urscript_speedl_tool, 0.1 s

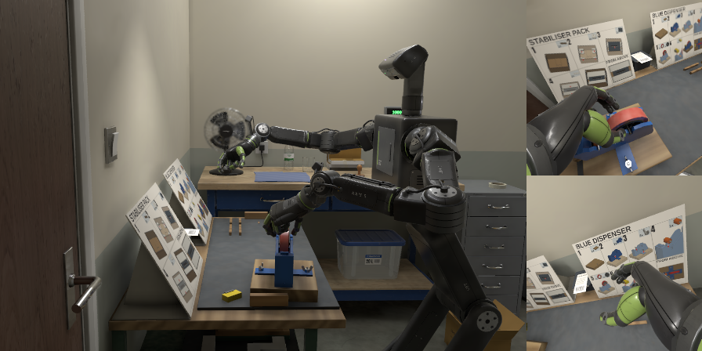R -121 291 1880, -7 59 -80, -95 22 24, 68, tips 15 5 124, 24 88 126, 7 88 126, -10 40 66, -21 39 60. L 65 386 1333, 2 87 50, 100 1 -6, 40, tips 15 -19 124, 24 -74 125, 6 -74 125, -10 -39 63, -21 -38 57. Base. Camera 556, 0 17 99, 100 -2 0

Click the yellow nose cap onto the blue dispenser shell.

speedl(in_tool([0.000, 0.000, 0.000, 0.00, 0.00, 0.00]), a=5) # right
rq_move(73) # right
set_thumb([0.000, 0.000, 0.000]) # right
set_index([0.000, 0.000, 0.000]) # right
set_middle([0.000, 0.000, 0.000]) # right
set_ring([0.000, 0.000, 0.000]) # right
set_little([0.000, 0.000, 0.000]) # right
speedl(in_tool([0.000, 0.000, 0.000, 0.00, 0.00, 0.00]), a=5) # left
rq_move(149) # left
set_thumb([0.000, 0.000, 0.000]) # left
set_index([0.000, 0.000, 0.000]) # left
set_middle([0.000, 0.000, 0.000]) # left
set_ring([0.001, -0.001, 0.013]) # left
set_little([0.000, 0.000, 0.000]) # left
set_base([0.000, 0.000, 0.00])
